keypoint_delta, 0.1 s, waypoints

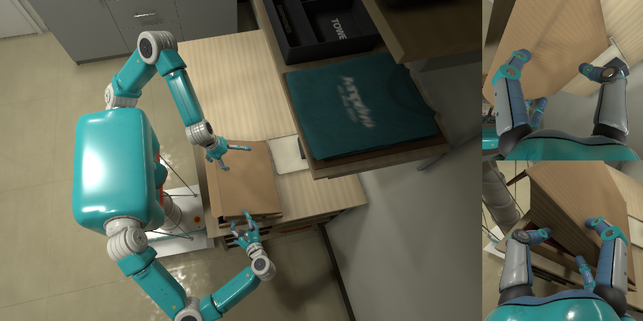R 1 1118 217, -36 46 81, 89 42 16, 58, tips 0 -31 123, 51 0 124, 0 40 123, -98 0 106. L -55 988 442, 35 94 2, -10 1 100, 74, tips 0 40 123, 64 0 123, 0 -48 124, -98 0 106. Base. Camera 1226, 0 92 39, 100 0 0

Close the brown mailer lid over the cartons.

R501500500502500500493498499t500499500i499500498m500500500r500500499 L501513462487504496493504505t500500500i500500500m500500500r500500500 B500500500
